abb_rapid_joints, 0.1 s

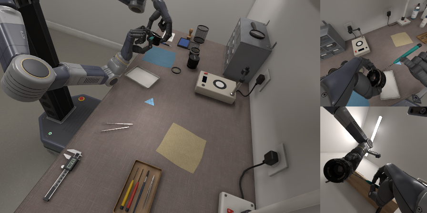R joints 32 69 -123 89 -100 -81 123, 514 12 262, 86 42 27, -41 29 86, 0, tips 18 35 107, 19 54 109, 7 45 64, -10 43 57, -22 42 52. L joints 35 68 -51 100 62 -101 55, 496 107 220, -23 -36 -91, -97 0 25, 55, tips 15 -13 124, 24 -83 125, 6 -84 125, -10 -43 55, -22 -42 51. Torso joints 540. Camera 685 -605 596, -8 65 -75, 94 30 16
T_ROB_R: MoveAbsJ [31.7,69.2,-123.1,89.0,-99.8,-80.7,122.7], vmax, fine, tool0;
T_ROB_R: g_MoveTo 0.0;
T_ROB_R: Set_thumb [18.2,35.5,106.9];
T_ROB_R: Set_index [19.4,53.7,108.7];
T_ROB_R: Set_middle [6.6,44.6,63.9];
T_ROB_R: Set_ring [-9.7,43.0,57.2];
T_ROB_R: Set_little [-22.1,41.9,51.8];
T_ROB_L: MoveAbsJ [34.9,67.6,-51.2,99.8,62.1,-100.6,55.4], vmax, fine, tool0;
T_ROB_L: g_MoveTo 54.8;
T_ROB_L: Set_thumb [15.1,-13.5,124.4];
T_ROB_L: Set_index [23.6,-82.9,125.3];
T_ROB_L: Set_middle [5.5,-83.7,124.9];
T_ROB_L: Set_ring [-10.0,-43.3,55.4];
T_ROB_L: Set_little [-21.9,-41.8,50.7];
Set_torso [540.4];

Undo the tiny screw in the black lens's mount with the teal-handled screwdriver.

T_ROB_R: MoveAbsJ [28.3,68.9,-123.1,80.1,-107.0,-87.7,127.6], vmax, fine, tool0;
T_ROB_R: Set_thumb [18.4,40.2,104.9];
T_ROB_R: Set_index [19.8,49.6,106.3];
T_ROB_R: Set_middle [6.5,44.7,63.6];
T_ROB_R: Set_little [-21.8,41.9,51.9];
T_ROB_L: MoveAbsJ [34.9,67.7,-51.1,99.9,62.1,-100.6,55.4], vmax, fine, tool0;
T_ROB_L: g_MoveTo 39.7;
T_ROB_L: Set_thumb [19.0,-55.6,111.4];
T_ROB_L: Set_index [22.0,-61.7,122.2];
T_ROB_L: Set_middle [5.8,-62.6,119.5];
T_ROB_L: Set_ring [-10.2,-43.6,55.2];
T_ROB_L: Set_little [-21.5,-41.8,50.7];
